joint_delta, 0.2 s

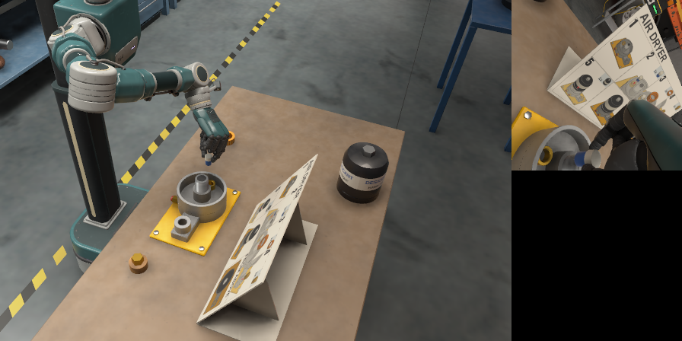R joints 112 47 -122 125 -124 90 -90, 482 -204 169, -10 -33 -94, 96 -28 -1, 8, tips 15 29 124, 16 59 126, 7 45 63, -10 42 56, -22 42 51. Torso joints 651. Base. Camera 875 -1130 1053, -20 71 -68, 95 32 6

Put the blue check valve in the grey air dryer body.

R455506470501421446492492t501514496i502487495m500500500r500500500l500500500 T501 B500500500
